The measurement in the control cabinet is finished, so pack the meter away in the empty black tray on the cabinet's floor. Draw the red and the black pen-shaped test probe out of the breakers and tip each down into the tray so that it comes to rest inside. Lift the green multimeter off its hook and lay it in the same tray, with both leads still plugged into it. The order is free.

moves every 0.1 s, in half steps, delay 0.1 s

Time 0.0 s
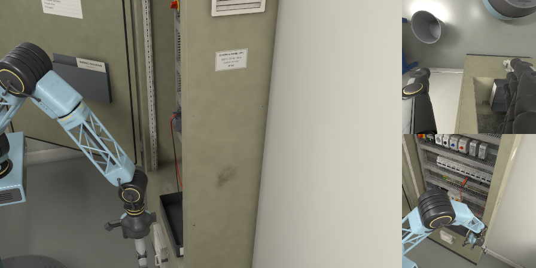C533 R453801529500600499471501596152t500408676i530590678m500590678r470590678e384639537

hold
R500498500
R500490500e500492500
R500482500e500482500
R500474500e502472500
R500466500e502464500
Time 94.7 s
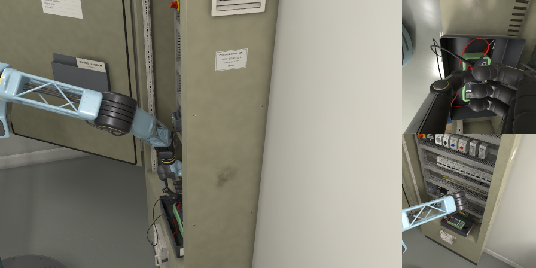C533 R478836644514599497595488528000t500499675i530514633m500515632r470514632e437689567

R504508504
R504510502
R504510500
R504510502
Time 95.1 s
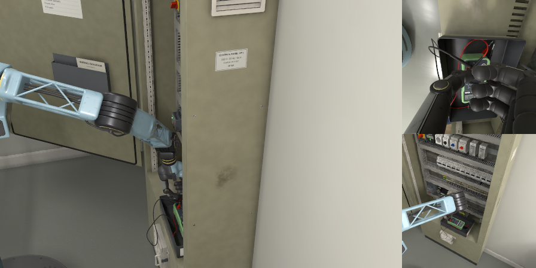C533 R479837644514599497595488528000t500499675i530514633m500515632r470514632e437690568

R504510502
R504510502
R502510500
R500510500
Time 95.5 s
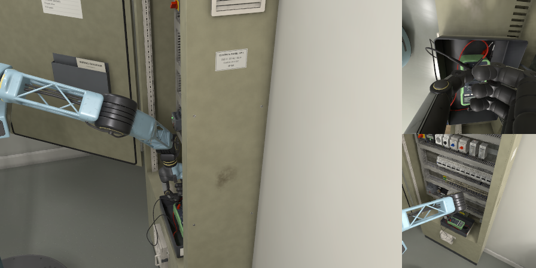C533 R480840645514599497595488528000t500499675i530514633m500515632r470514632e437692570

R500510500
R500512500
R500512500
R500510500
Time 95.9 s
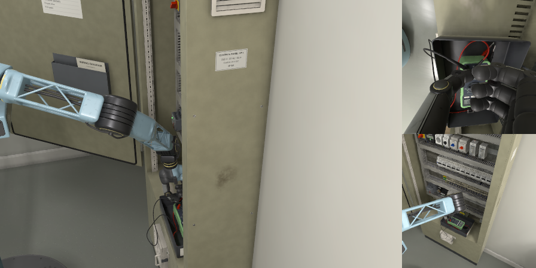C533 R480843645514599497595488528000t500499675i530514633m500515632r470514632e436694571

R498510500t500500501
R496514500e498514502
R496516500t500498502e498516502
R498518498e498516504
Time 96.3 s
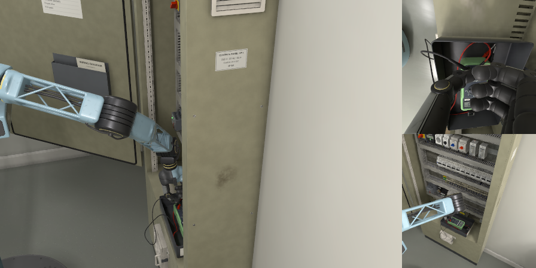C533 R479844645514599497595487528000t500503674i530514633m500515632r470514632e436695571

R498518498t500495504e497514506
R498518498t500494504e497514506
R502498498e500498498
R502498498t500492505
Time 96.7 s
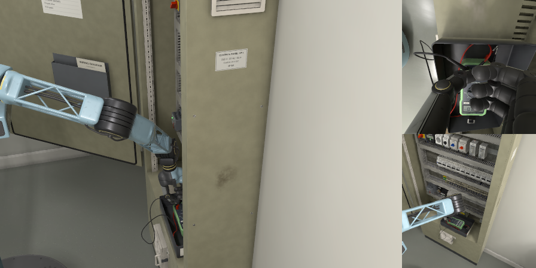C533 R479846645514599497595487528000t500504674i530514633m500515632r470514632e436697571

Rt500492504
hold
Rt500493504
Rt500493504
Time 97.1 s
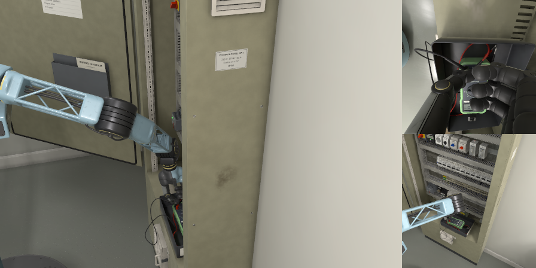C533 R479845645514599497595487528000t500501676i530514633m500515632r470514632e436696571

hold
hold
hold
hold
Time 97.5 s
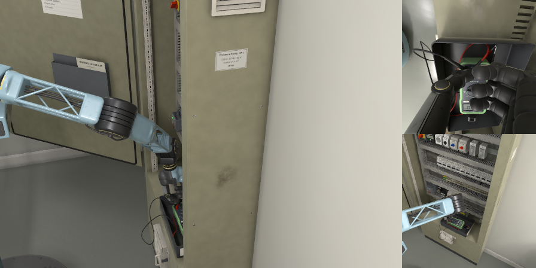C533 R479845645514599497595487528000t500500677i530514633m500515632r470514632e436696571

Rt500494502
hold
hold
hold
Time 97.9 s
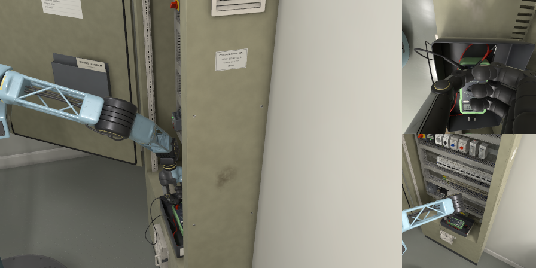C533 R479845645514599497595487528000t500500676i530514633m500515632r470514632e436696571

hold
hold
hold
hold
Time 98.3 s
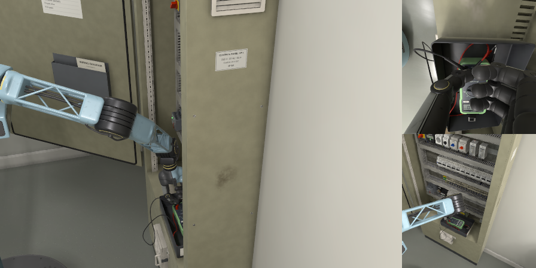C533 R479845645514599497595487528000t500500676i530514633m500515632r470514632e436696571

hold
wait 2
R498506498
R498510498
R498514498
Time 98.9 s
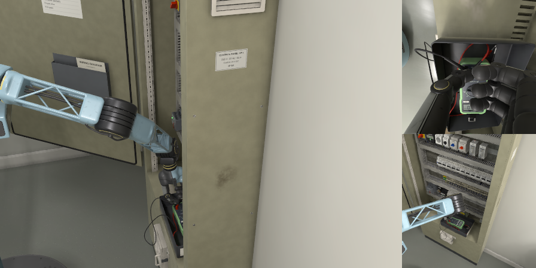C533 R479845645514599497595487528000t500500676i530514633m500515632r470514632e436696571

R498516496
R498520496
R498522496
R500524498
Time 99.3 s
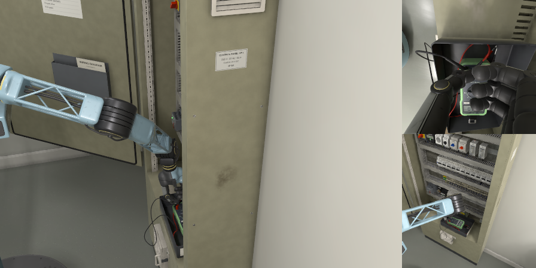C533 R479846645514599498595487528000t500502674i530514633m500515632r470514632e436696571

R500528498t500492505
R500530496
R502532496t500491506
R502502500t500490507
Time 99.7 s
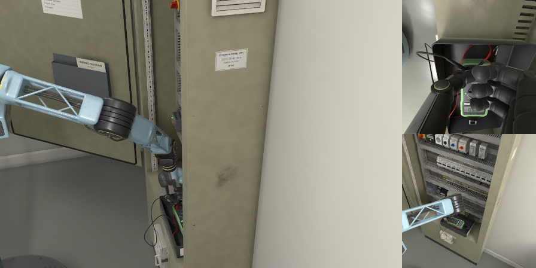C533 R479846645514599498595487528000t500504673i530514633m500515632r470514632e436697572

Rt500489507
Rt500489506
R498508496
Rt500490505
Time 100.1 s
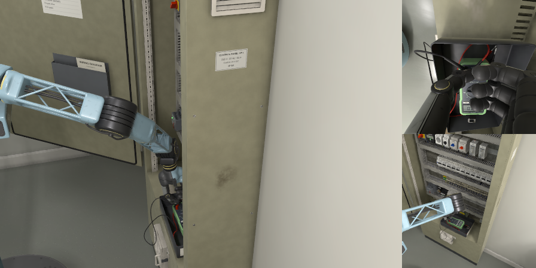C533 R479845646514599497595487528000t500500676i530514633m500515632r470514632e436696572

hold
hold
hold
hold
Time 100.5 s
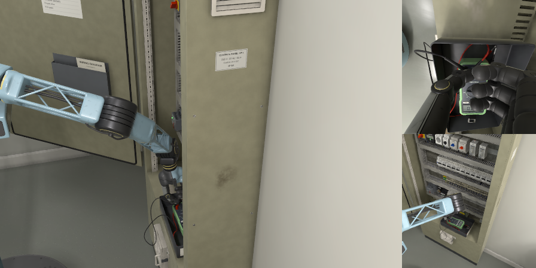C533 R479845646514599497595487528000t500500676i530514633m500515632r470514632e436696572

hold
hold
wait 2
R496508496
R496500496
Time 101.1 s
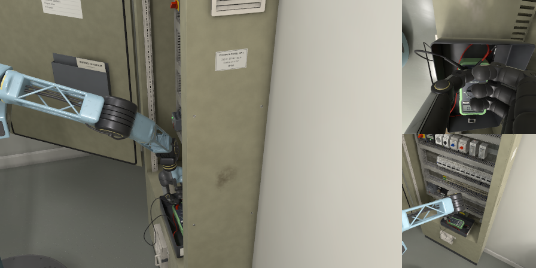C533 R479845646514599498595487528000t500500676i530514633m500515632r470514632e436696572

R498490496
R496482496
R494474495e503482488
R495470494e502480480
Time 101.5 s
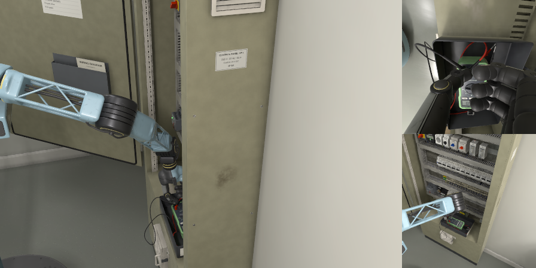C533 R479843645514599497595487528000t500495679i530514633m500515632r470514632e437693571

R497468492t500504498
R497480494t500507496
Rt500508496
hold
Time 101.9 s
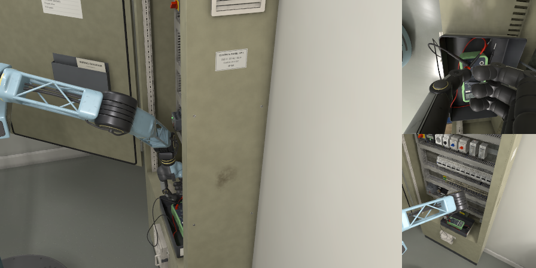C533 R478837643514599497595487528000t500495679i530514633m500515632r470514632e437689567

hold
hold
R498496500
R487478493
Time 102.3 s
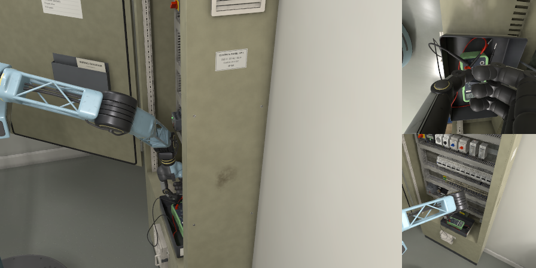C533 R478837643514599497595487528000t500499676i530514633m500515632r470514632e437689568

R471458483
R454442472e500446454
R441438465e497442446
R432442456e493442441
